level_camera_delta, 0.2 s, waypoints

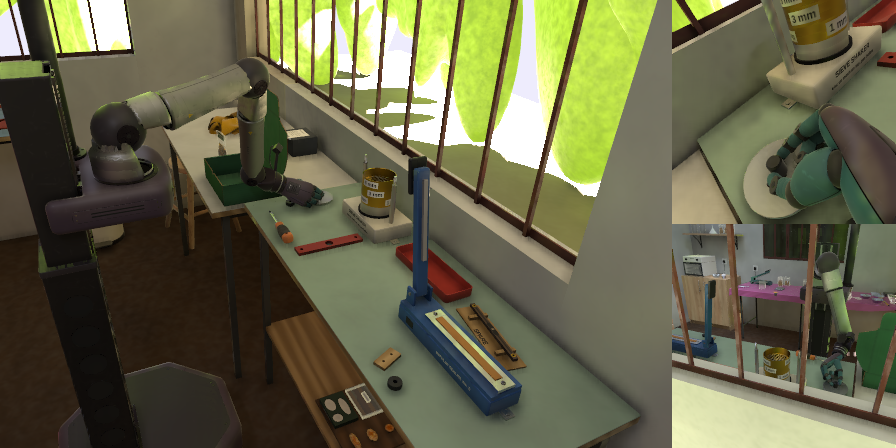R -37 777 1553, 47 55 69, 83 0 -56, 9, tips 15 29 124, 15 62 126, 6 43 74, -10 40 66, -21 39 59. Base. Camera 803, 2 50 87, 100 -3 0

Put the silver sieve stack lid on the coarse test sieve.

R500500500500500500495t500501500i501496500m500500500r500500500l500500500
